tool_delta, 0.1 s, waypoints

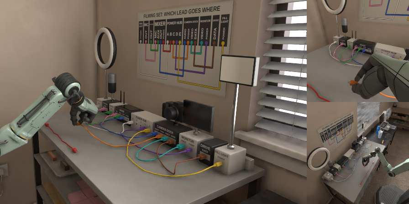R -316 344 1120, -40 85 34, 69 3 72, 0, tips 20 42 148, 21 70 150, 8 53 77, -14 51 69. Base. Camera 1217, 1 22 98, 100 -3 0

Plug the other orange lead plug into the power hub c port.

R485528484482501528500t502513496i502487496m500501499r500500499 B500500500
